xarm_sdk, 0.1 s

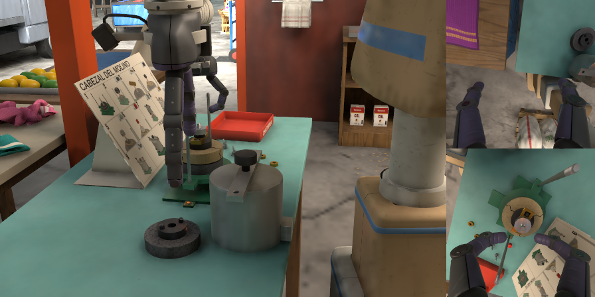R 429 -258 184, -1 0 -100, 96 27 -1, 42, tips 0 -30 130, 0 29 131. L 392 340 328, 0 0 -100, 0 -100 0, 126, tips 0 75 146, 0 -74 147. Base. Camera 323 855 522, 4 -93 -36, -100 -4 -3
right.set_servo_cartesian([428.5, -257.8, 183.7, -179.6, 0.0, 105.9])
right.set_gripper_position(286)
right.move_thumb(0.0, -29.9, 129.7)
right.move_index(0.0, 29.2, 130.8)
left.set_servo_cartesian([392.5, 339.8, 328.2, 179.9, 0.1, 0.0])
left.set_gripper_position(850)
left.move_thumb(0.0, 74.6, 146.0)
left.move_index(0.0, -74.0, 146.6)
base.move(0.0, 0.0, 0.0)

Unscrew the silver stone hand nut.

right.set_servo_cartesian([432.1, -254.8, 146.3, -180.2, 0.0, 101.9])
right.set_gripper_position(290)
right.move_index(0.0, 29.5, 130.6)
left.set_servo_cartesian([392.4, 339.1, 328.3, 180.0, 0.1, 0.0])
base.move(0.0, 0.1, 0.0)
